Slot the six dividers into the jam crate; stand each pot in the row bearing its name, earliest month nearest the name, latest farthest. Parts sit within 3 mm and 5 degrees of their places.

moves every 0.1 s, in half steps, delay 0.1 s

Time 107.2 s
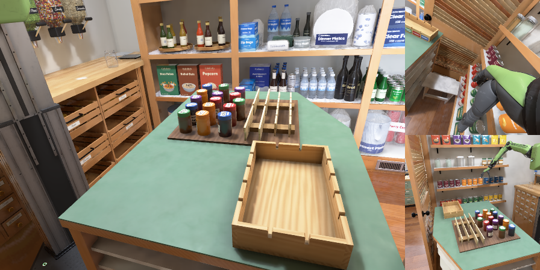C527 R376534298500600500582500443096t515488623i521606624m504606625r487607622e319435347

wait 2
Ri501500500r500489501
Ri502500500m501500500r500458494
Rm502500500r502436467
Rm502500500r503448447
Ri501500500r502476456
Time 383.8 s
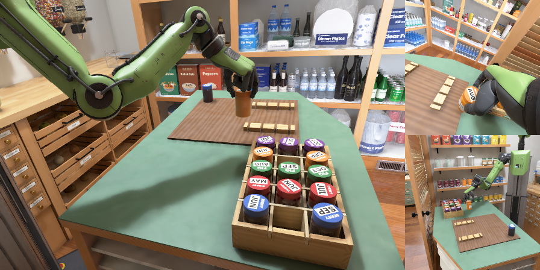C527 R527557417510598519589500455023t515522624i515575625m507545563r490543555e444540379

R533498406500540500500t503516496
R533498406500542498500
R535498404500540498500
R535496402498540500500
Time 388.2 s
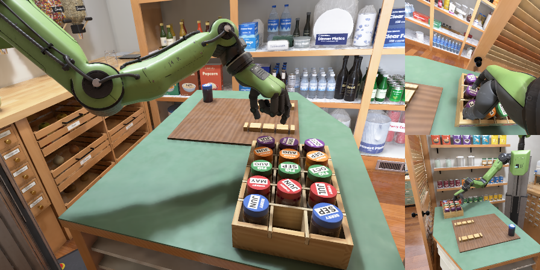C527 R539565396510599510581498441035t515513624i515580626m507544574r490540566e449533371

R487504578494460503500
R487504578494462503500
R487504578494462503500
R487502578494462503500
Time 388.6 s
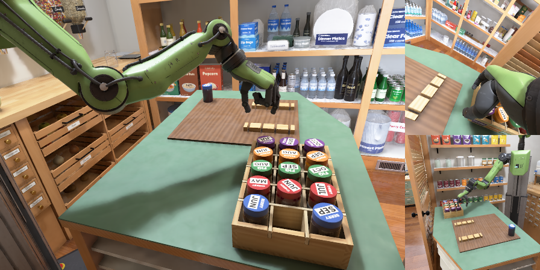C527 R536565412505600508594498466035t515513624i515580626m507544574r490540566e448536379

R485504578492462503500
R485504578492462503500
R485504578492462501500
R483504576492462501500
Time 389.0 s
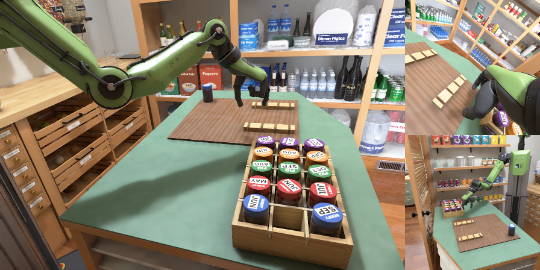C527 R534566427501600503600499493035t515513624i515580626m507544574r490540566e447538389

R481504576492462499500
R479504576492462499500
R477504576492462499500
R477502578492462499500
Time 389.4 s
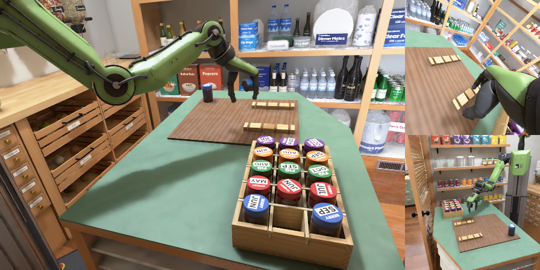C527 R530567443502600497598499521035t515513624i515580626m507544574r490540566e446538399

R475504579494462497500
R473504579494462497500
R471504577492462497500
R469504577492462497500
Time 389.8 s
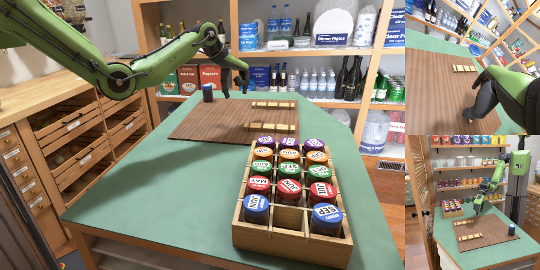C527 R525568459505600492588499547035t515513624i515580626m507544574r490540566e443538409

R465506580493462495500
R466504582493462495500
R464504584493462495500
R462504584495462494500
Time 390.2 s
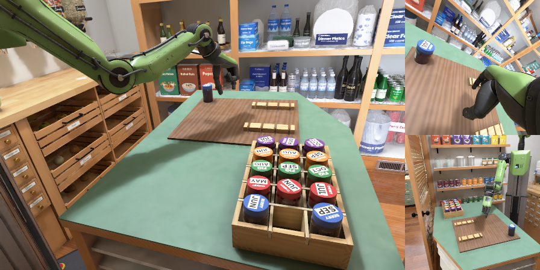C527 R519569475511599489572500570035t515513624i515580626m507544574r490540566e440537419

R460504588495462492500
R458504590495462492500
R455504595495462492500
R453504599497462492500
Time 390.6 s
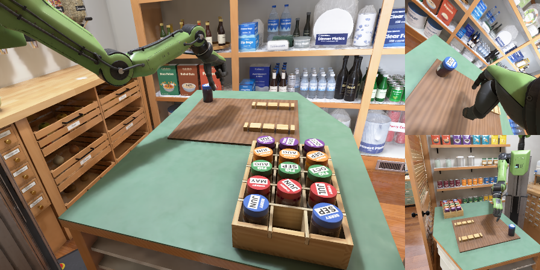C527 R511570493519598489550500587035t515513624i515580626m507544574r490540566e437533429

R455506601497466494500
R459504596497470494500
R467502575500478496500
R477502550500486496500
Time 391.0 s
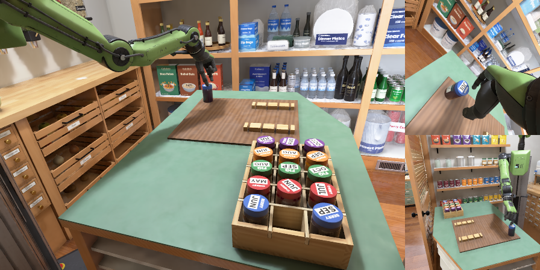C527 R503571513525596492528500596035t515513624i515580626m507544574r490540566e435526440

R488500525
hold
hold
R498500500500500500500
R498504500
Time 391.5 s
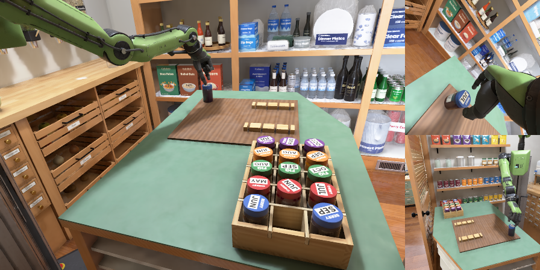C527 R501571518527596493524500597035t515513624i515580626m507544574r490540566e435522444

R498522500
R498538500500502500500
R500542500
R500534500500502500500
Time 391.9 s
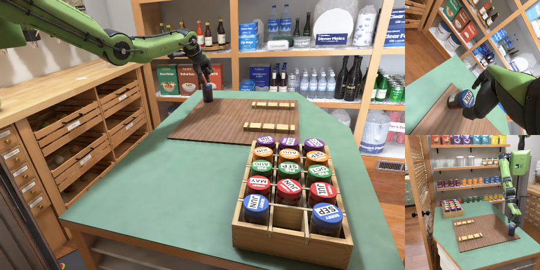C527 R501575518527596493524500597035t515513624i515580626m507544574r490540566e435522444

R500520500
hold
hold
hold
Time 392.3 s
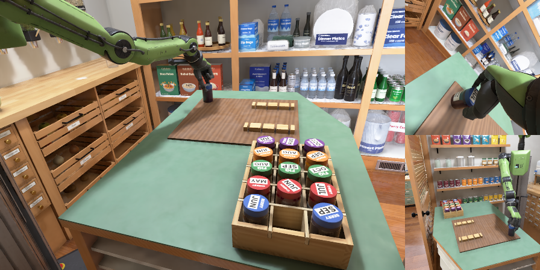C527 R501579518527596493525500597035t515513624i515580626m507544574r490540566e436521444

Rt500505500i500495500
hold
Rt500505500i500495500
Rt500504500i500495500
Rt500504500i500494500
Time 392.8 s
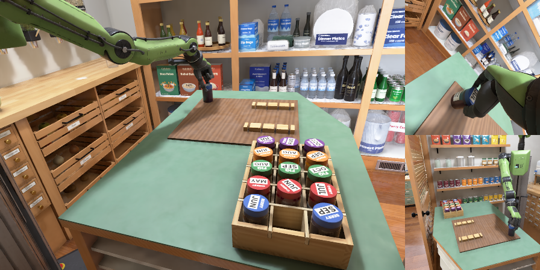C527 R501580518527596493525500597028t515517624i515576626m507544574r490540566e436521444

Ri500499500
Ri501496499
Rt500509499i501490498m500500498r500501498
Rt501515497i502483496m500500497r500500497
Rt501517497i502482496
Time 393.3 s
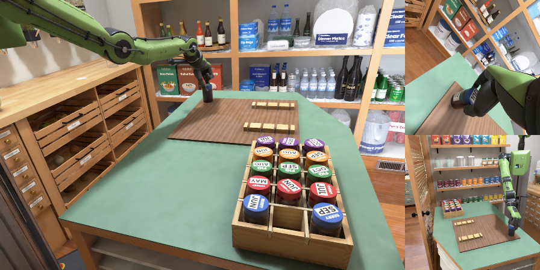C527 R501579518527596493525500597025t515519624i515573625m507544574r490540566e436521444

R500496498t501517496i502482496m500500497r500500497
R500490498m500500497r500500497
R500480498m500500497
R502468496m500500497r500500497
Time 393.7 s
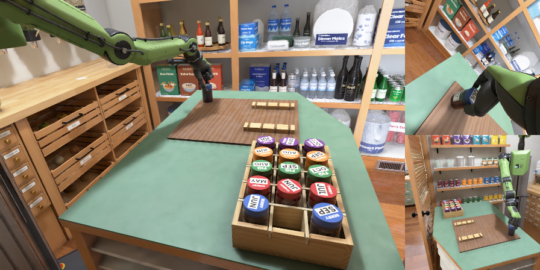C527 R501579518526596493525500597023t515520624i515572625m507544570r490540562e436522444

R501456488
R504442476500502500500m500500497r500501497
R508438455500506500500
R512440435500510500500m500500497r500501498
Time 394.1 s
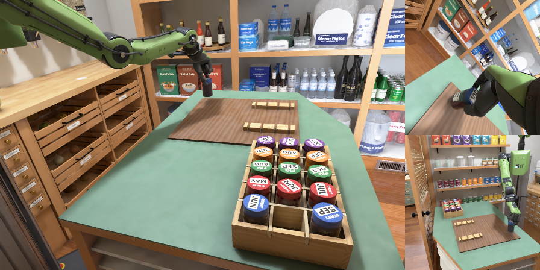C527 R501571515526596493525500597023t515520624i515572625m507544567r490541559e434525442

R516448416500514500500
R519458402500520500500
R520468394498524500500m500501499r500501499
R522478389498526500500
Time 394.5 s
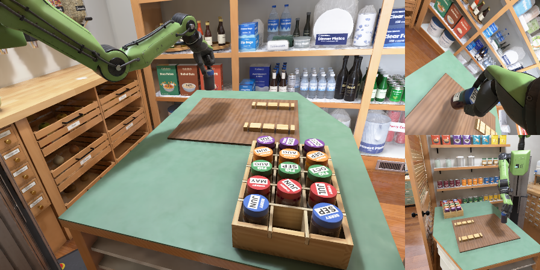C527 R504560499526596491534499594023t515520624i515572625m507544564r490542557e432533435

R523486387498530500500
R523492385500532500500
R523494383500534500500
R523498383498536500500
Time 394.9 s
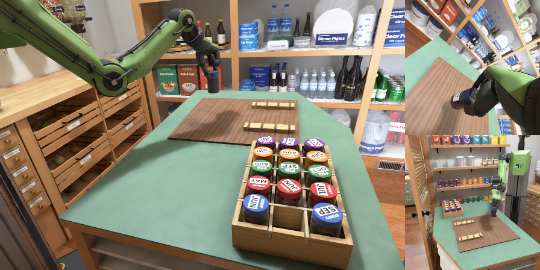C527 R508556476524596486553499585024t515520624i515572625m507545563r490543556e433540422

R523498385498538502500
R523500387498538500500
R521500387500540500500
R522500389500540500500
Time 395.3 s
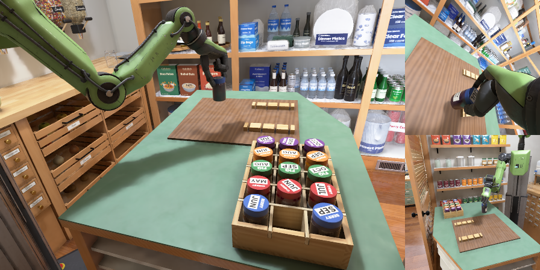C527 R512556452519596480573500568024t515520624i515572625m507545563r490543556e436544406

R520498394498540500500
R520498398498540500500
R519498402498540500500
R519498404498540500500
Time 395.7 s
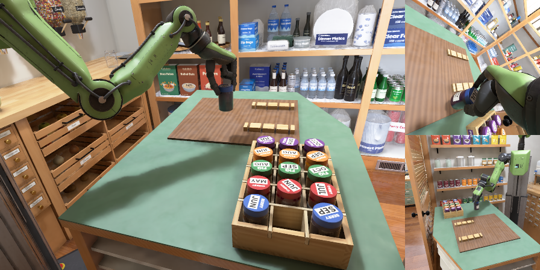C527 R516557430512596476590500544024t515520624i515572625m507545563r490543556e439544390

R517498408500540500500
R516498410500540500500
R516498414498540500500
R516498418498538500500
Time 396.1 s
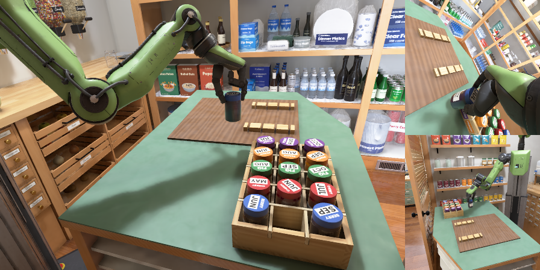C527 R519557411504596473599500517024t515520624i515572625m507545563r490543556e442541377

R515498420498538500500
R515498422500540500500
R513498424500540500500
R513498426500540500500
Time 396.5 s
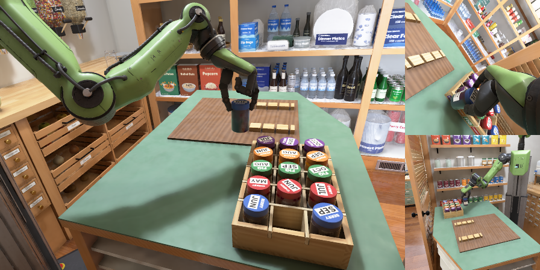C527 R522557395497596473599500489024t515520624i515572625m507545563r490543556e445536368

R513496428500540500500
R513496430500540500500
R512498433500538500500
R512498433498538500500
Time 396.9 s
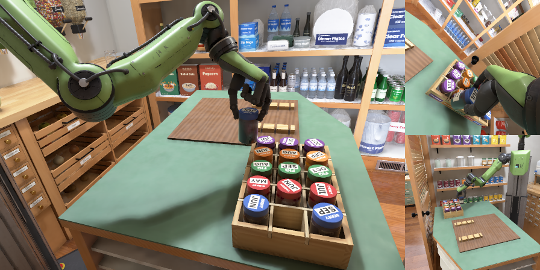C527 R524557380489596475592500460024t515520624i515572625m507545563r490543556e448532363

R512496433498540500500
R512496431500540498500
R512498431498540498500
R511498427498538500500
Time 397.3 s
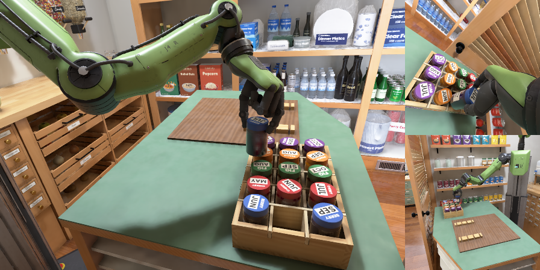C527 R527557366482596479577500436024t515520624i515572625m507545563r490543556e451527360

R513498422498538500500
R514498412500540500500
R517498404500536500500
R518496396498530500500
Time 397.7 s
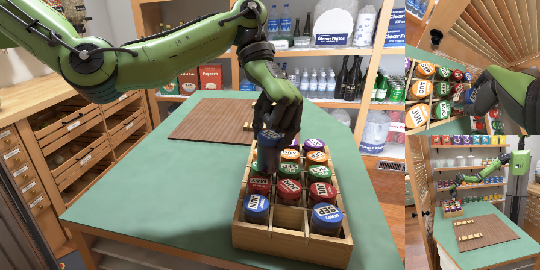C527 R530557350477596485555500417024t515520624i515572625m507545563r490543556e456520358

R513498406498520498500
R510498431498510498500
R506498459
R502496484
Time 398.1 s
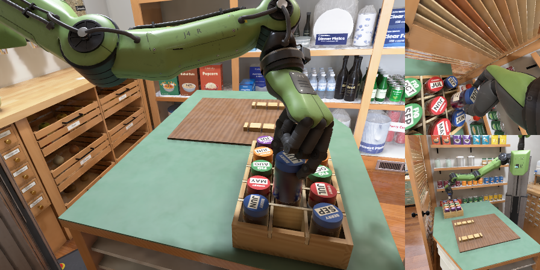C527 R533557331475596489541500409024t515520624i515572625m507545563r490543556e460513356

hold
hold
hold
R498516502500498500500
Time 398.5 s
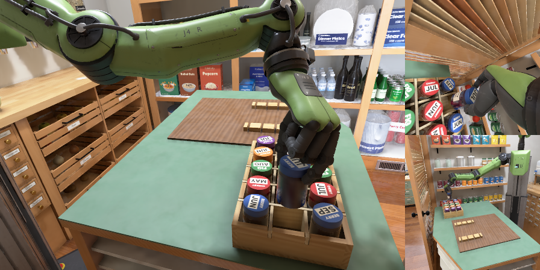C527 R533557329475596488542500409024t515520624i515572625m507545563r490543556e460512356

R498538502500494500500
R498562504498488500500
R500576504498482498500
R498576504500482498500
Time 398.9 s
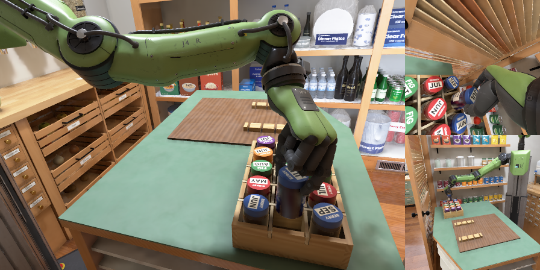C527 R533564329475596487546499411024t515520624i515572625m507545563r490543556e458515356

R498564502500482498500
R500546502500486500500
R500528502500490500500
R500510502
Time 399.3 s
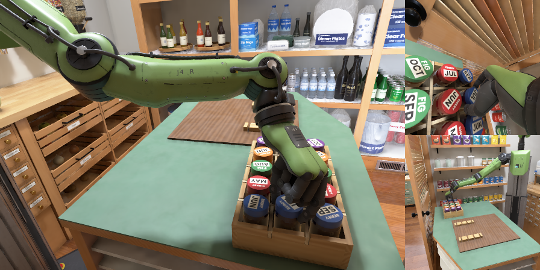C527 R533578330477596483556499417024t515520624i515572625m507545563r490543556e455520357

hold
R500500502
hold
Rt501513498i501487498
Rt501504499i501495499
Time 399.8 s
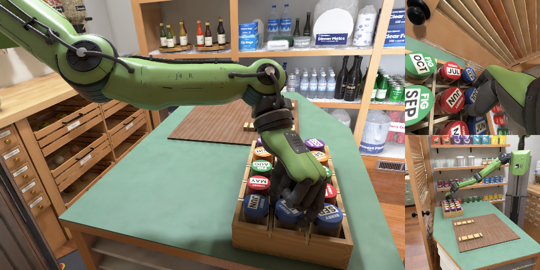C527 R533580330478596483558499418024t515520624i515573626m507545563r490543556e455520357

Rt500499500i500501500
Rt500498500i500502500
Rt500497500i500503500
Rt500496500i500504500
R500498500t500494500i500506500m500499505r500499504
R500488500500504500500t500496500m500500506r500498506
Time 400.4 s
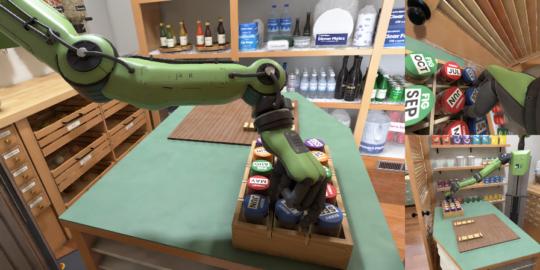C527 R533580330478596483558499418030t515516624i515577625m507545563r490542556e455520357

R500474498500508500500m500500506r500498508
R499456494500516500500m499500506
R495444488500522500500r500500504
R490440477500528500500m500499504
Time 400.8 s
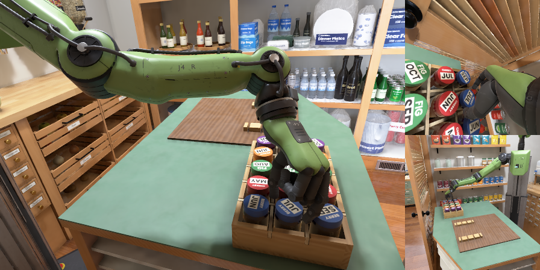C527 R533573329477596485551499414035t515513624i515581625m506544571r490540564e456519357

R485444465500530500500
R482458454500532500500
R479474450500530500500
R482486456500522500500
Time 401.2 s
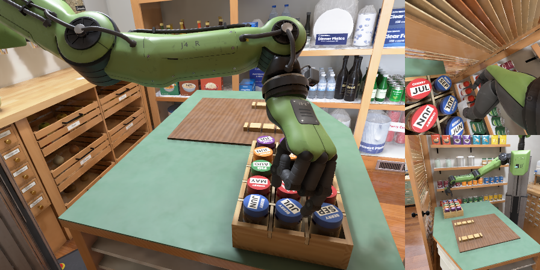C527 R530563322474596490531499405035t515513624i515581625m506544574r490541566e459513355

R485494467500514500500
R490498483500508500500
hold
hold
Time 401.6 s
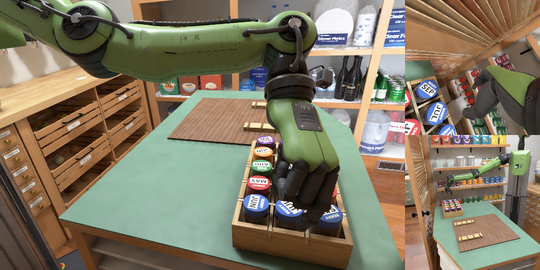C527 R527562316473596493521499402035t515513624i515581625m507544574r490541566e461509354

hold
hold
hold
hold
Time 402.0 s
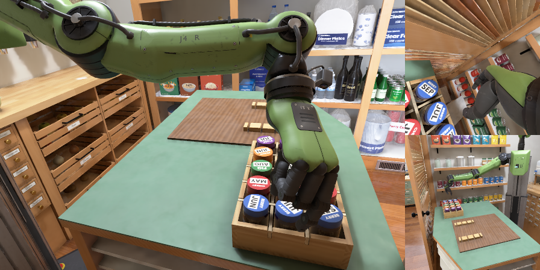C527 R527562316473596493522499402035t515513624i515581625m507544574r490541566e461509354

hold
hold
hold
hold
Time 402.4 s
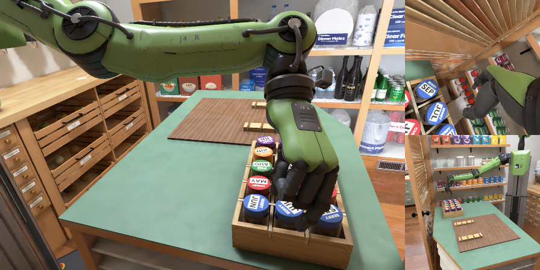C527 R527562316473596493522499402035t515513624i515581625m507544574r490541566e461509354

done
